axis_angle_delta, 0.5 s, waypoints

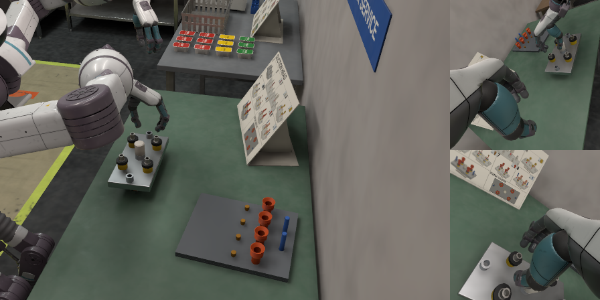R 538 253 168, 1 -1 -100, 100 1 1, 49, tips 21 23 153, 34 93 154, 9 93 154. L 452 579 303, 0 0 -100, -71 71 0, 50, tips 21 -23 153, 30 -93 155, 6 -94 154. Base. Camera 888 -952 981, -6 81 -59, 99 11 6

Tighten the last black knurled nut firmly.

right position: -2.7 0.0 -0.1; rotation: 0.00 0.01 1.00 35.0; gripper: 4.9; thumb: 0.0 -0.1 0.0; index: 0.0 0.1 0.0; middle: 0.0 0.1 0.0
left position: 0.1 0.0 0.0; rotation: 0.80 0.60 -0.04 0.1; gripper: 4.9; thumb: 0.0 0.0 0.0; index: 0.0 0.0 0.0; middle: 0.0 0.0 0.0
base: 0.0 0.0 0.0
